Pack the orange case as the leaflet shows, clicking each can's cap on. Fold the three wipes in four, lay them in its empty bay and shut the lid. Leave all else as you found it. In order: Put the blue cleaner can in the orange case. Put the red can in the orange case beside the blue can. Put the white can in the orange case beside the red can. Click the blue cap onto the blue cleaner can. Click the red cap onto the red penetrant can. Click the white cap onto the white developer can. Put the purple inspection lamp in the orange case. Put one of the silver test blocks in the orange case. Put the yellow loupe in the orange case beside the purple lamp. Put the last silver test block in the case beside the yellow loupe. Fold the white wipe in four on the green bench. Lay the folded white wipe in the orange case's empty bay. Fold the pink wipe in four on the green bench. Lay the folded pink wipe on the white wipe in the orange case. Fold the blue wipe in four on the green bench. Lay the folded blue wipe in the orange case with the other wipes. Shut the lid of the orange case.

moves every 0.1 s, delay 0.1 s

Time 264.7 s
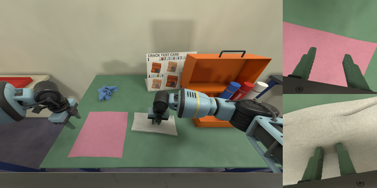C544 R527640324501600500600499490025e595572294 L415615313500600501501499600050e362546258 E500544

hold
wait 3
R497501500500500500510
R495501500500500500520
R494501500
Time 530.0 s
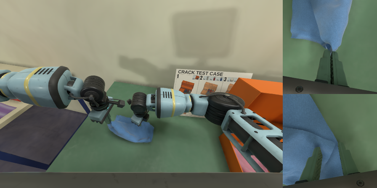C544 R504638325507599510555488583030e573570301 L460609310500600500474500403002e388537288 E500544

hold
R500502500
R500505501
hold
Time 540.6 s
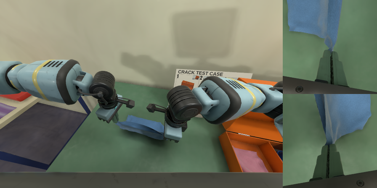C544 R529605292499600500526500597002e605552293 L471603308501600500461500408002e396533293 E500544

R505508508 L503509509
R506511511502500499500 L504511512502500500500
R507512512502500499500 L504512513503500500500
R506511512502500499500 L503512513
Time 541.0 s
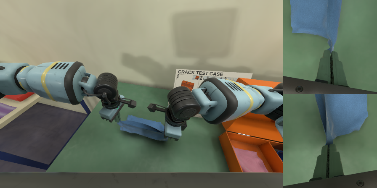C544 R531609296500600503526497597002e607554292 L472607311501600502461502408002e399535295 E500544

R506511512502500498500 L504512512502500500500
R507512513 L504512513502500500500
R507512513502500499500 L504511513503500500500
R507512512502501499500 L504511513
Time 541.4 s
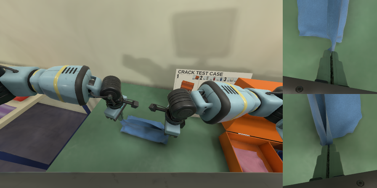C544 R533614300501600505525495597002e608556291 L474612316501600504461504408002e401538296 E500544

R506512512503500499500 L503512512503500500500
R505513512503500499500 L502513512503499499500
R504513512503500498500 L502513513503498499500
R504512513503500498500 L502513513503498499500
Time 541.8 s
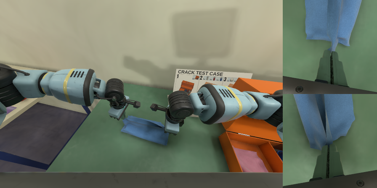C544 R535619306502600508526491596002e609558290 L476617321502600508462508408002e403541298 E500544

R504512513503500499500 L502513513504498500500
R504513512503500499500 L502513513504498500500e505504503
R504513512503500499500 L502513512503498499500e505504503
R503513512503501499500 L502513512503498499500
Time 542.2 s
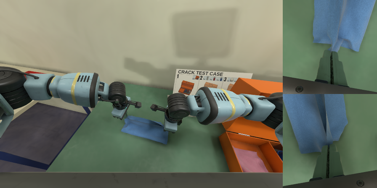C544 R537625311504599513525486596002e609561289 L478623327503599513465513407002e406544299 E500544

R503513511503501499500e499502500 L501513511503498499500
R503515510503500499500 L501514510503499499500
R503515509503500499500 L501515509503499499500
R502515508503500499500 L501516508503498500500
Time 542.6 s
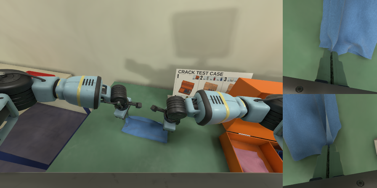C544 R538631316505598517525482595002e608563289 L479629331505599517467517407002e408548300 E500544

R502512507 L501512507503498500500
R502509505 L500509506
R502505503501500499500
L500501501501499500500
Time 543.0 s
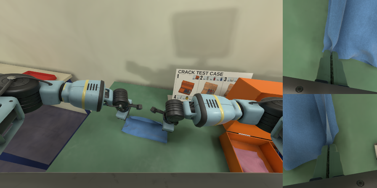C544 R539636318505598520525480595002e607565289 L479634334505598519469520407002e409551300 E500544

R501500500
hold
L499500501500500500500
R499502500 L498502501
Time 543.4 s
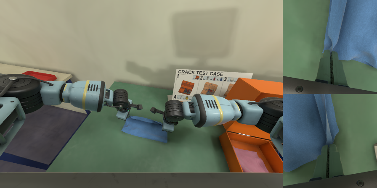C544 R539636318506598520525479595002e607565289 L480634334505598520469521407002e409551300 E500544

R498503500500501501510 L497503501500500499510
R498504502500501501509 L497503502
R499503505500500500525 L498502505500500500526
R499501507 L501501508
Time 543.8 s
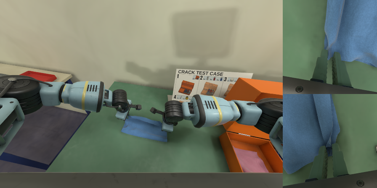C544 R538637319505598520526479594011e607566290 L479635335505598520470521407019e408552300 E500544

R501500509 L503500509
R502499510 L503500509
R502499510 L502500509
R502500510 L502500510
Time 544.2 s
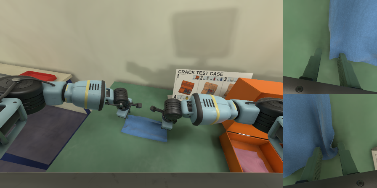C544 R539637322505598520525479594030e606566290 L480635338505598520469520407030e410552301 E500544

R502500510 L503500510
R502500508 L503500508
R502500506 L502500505
R501500503 L500500503
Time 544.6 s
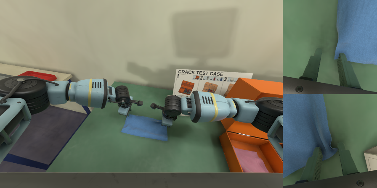C544 R540637326505598520525479594030e606565290 L481635342505598520469520407030e412553301 E500544

L500500501
hold
hold
R500494500499500500503 L500494500499500500503
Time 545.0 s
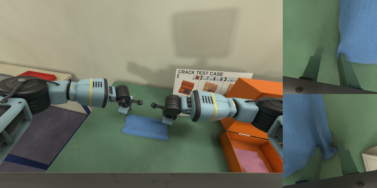C544 R540637327505598520525479594030e606565290 L481635343505598520469521407030e413553301 E500544

R500487500498500500506 L500487500498500500506
R501480500496500501500 L500479500497499501500
R502478498495500502507e505486500 L498476499495499501507e500484500
R506480493496500504500 L492479496494500499500
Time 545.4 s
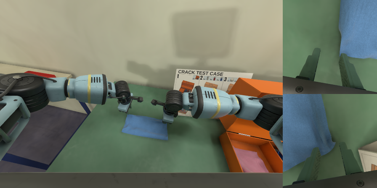C544 R540629326503599515526485595043e607561290 L480627342504599515470516406043e412548301 E500544

R510486486497499506508 L485485493494500496508
R513491481497499507500 L479491489493499494500
R514492478497499508508 L477492487493499493508
R515494477497499509500 L476494486494499493500
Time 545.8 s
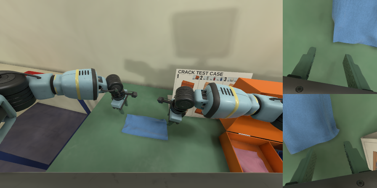C544 R545625319493599511526491596059e618559283 L472622338512599506472509405059e402547297 E500544

R514494477498499509508 L476494487494499493508
R515494477498500509500 L475494487493499494500
R514495478498500508504 L476494487493499494503
R512495482498499507500 L481496489495499495500
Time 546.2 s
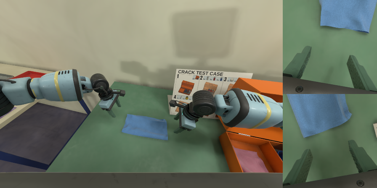C544 R551622309480598508527497596070e629559270 L462619333522598497474503404070e389548290 E500544

R508497487498499505500 L486497492496499496500
R504499493 L493498496
R502500498
hold
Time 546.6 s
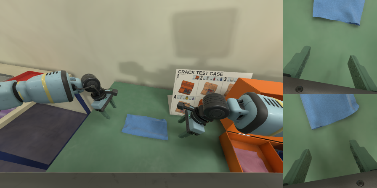C544 R553621305475597507526500597070e633558265 L458618330525597494475500403070e385548287 E500544

hold
R498501501499504500497 L497499502500500499500
R496502502498508499494 L494497504
R495503503497512498500e494499509 L490496506499500498500
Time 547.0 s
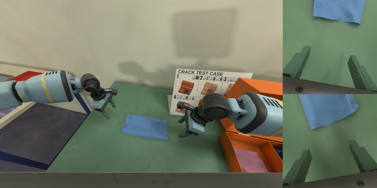C544 R553621305475597507530501595064e632558266 L457618331526596494475500403070e385549287 E500544

R494503504497516498497 L488495507499500497500
R493504505497517498500 L487495507499500497500
R492505504496517498496 L487495506499500497500
R492504504496517498500 L487494507499500497500
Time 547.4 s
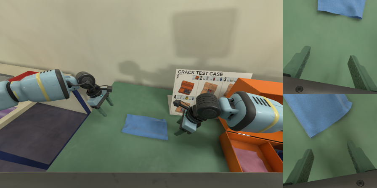C544 R550623308481598507554504584057e628560272 L451616335530595492475500403070e382549284 E500544

R493504504497518499497 L487494507499501497500
R493504503497518498500 L487494507499501497500
R493504503496517498496 L488494507499500497500
R493504504496517498500 L490496506499500497500
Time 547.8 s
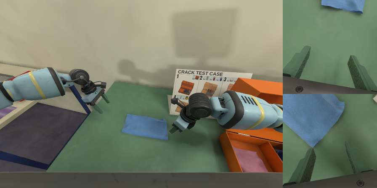C544 R546625309486599507574506567050e624562277 L446613338535593491474500403070e380549283 E500544

R493504504496517498497e489501512 L493497504
R492504503497517498500 L496498502
R493504504497517498496
R493503504496517498500
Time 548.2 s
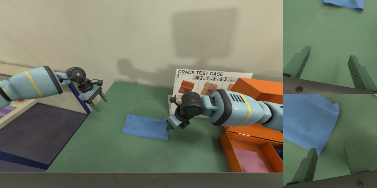C544 R544627310490599505587506548043e620562280 L444612338536593490474500404070e379549282 E500544

R493504503496517498497
R492505503496517498500
R492506503497518498500
R493508503498518499500
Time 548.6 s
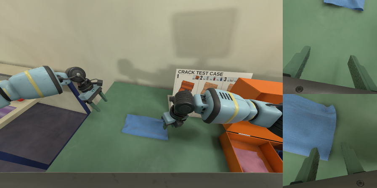C544 R540629312495600501598505520040e613565285 L444612339536593490474500404070e379549282 E500544

R494511503499517499496
R493513503499517498500e489506506
R493513503499517498500e489505506
R494510502499514499500
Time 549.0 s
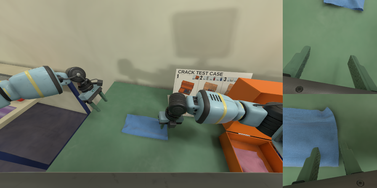C544 R537634314498600501600502494036e609568287 L444612339536593490474500404070e379549282 E500544

R497508501499510499500
R498504501500505499500
R499501500500502500500
R500500500
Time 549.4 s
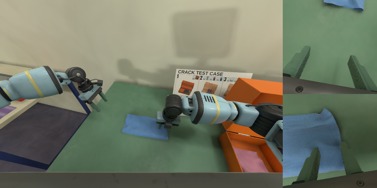C544 R536636314500600500599500484036e607570288 L444612339536593490474500404070e379549282 E500544

hold
hold
R500504500
R500508500
R500510500
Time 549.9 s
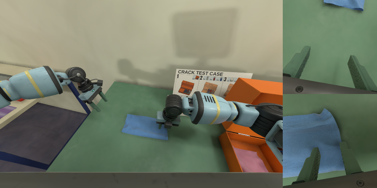C544 R536637314499600500599501484036e607571288 L444612339536593490474500404070e379549282 E500544

R500509500
R500506500
hold
hold
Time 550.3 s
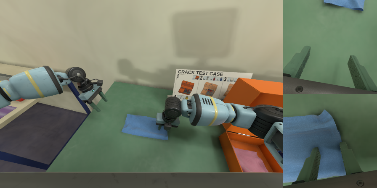C544 R536640314499600500599501484037e607572288 L444612339536593490474500404070e380549282 E500544

hold
R498502500500500500494
R497502500500500500490
R497502500
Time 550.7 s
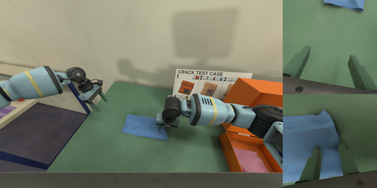C544 R536640314500600500599500484027e606572288 L444612339536593490474500404070e379549282 E500544

R497502501500500501492
R496502501
R496502500500500500493
R496502500
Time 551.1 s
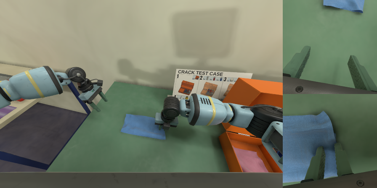C544 R534640314499600500599501484012e605572289 L444612339536593490474500404070e379549282 E500544

R497502500500500500496
R497502500
R496502500500500500495
R496502500
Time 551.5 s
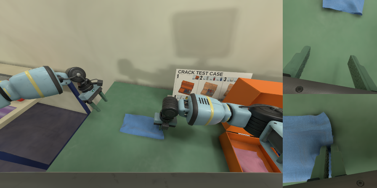C544 R533640315499600500599501484000e604573289 L444612339536593490474500404070e379549282 E500544

R497501500
R498501500
hold
hold
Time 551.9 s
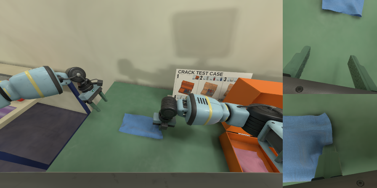C544 R532640315500600500599501484000e603573290 L444612339536593490474500404070e379549282 E500544

hold
R498496500
R497490500
R496486501
R496486501
R497486500
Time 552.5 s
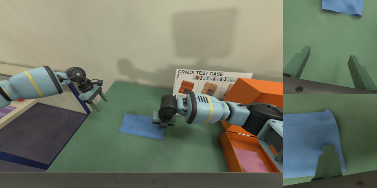C544 R531636315499600500599501484000e602571291 L444612339536593490474500404070e379549282 E500544

R497487500
R498492500
hold
R500500500
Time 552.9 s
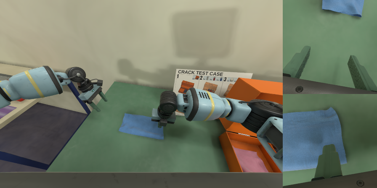C544 R530632315499600500599501484000e602570291 L444612339536593490474500404070e379549282 E500544

hold
R500501500500500500513
R500503500
R501505499500500500524
R501506498500501499500
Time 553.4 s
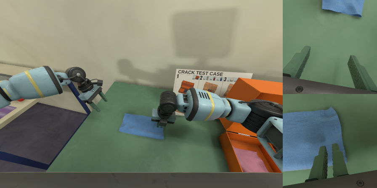C544 R530632315499600500599501484020e602570291 L444612339536593490474500404070e379549282 E500544

R501507498500501499513e499500501
R501507499
R501506499
R500504499500501500500
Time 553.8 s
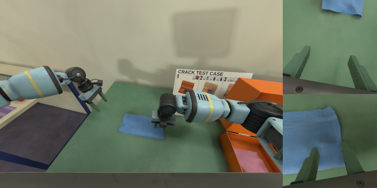C544 R530635314500600500599500483040e602570291 L444612339536593490474500404070e379549282 E500544

hold
R500500500
hold
hold
R500505500
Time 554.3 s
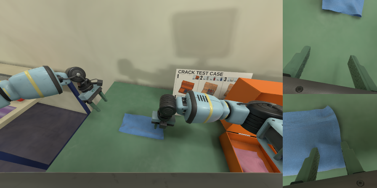C544 R530636314500600500598500482040e602571291 L444612339536593490474500404070e379549282 E500544

R500510500
R500513500
R499511500
R499507500
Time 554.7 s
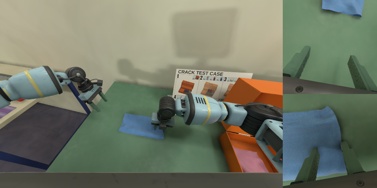C544 R530640314501600500598499483040e601573291 L444612339536593490474500404070e379549282 E500544

hold
hold
hold
R499504500499500500496
R498504500500500500491
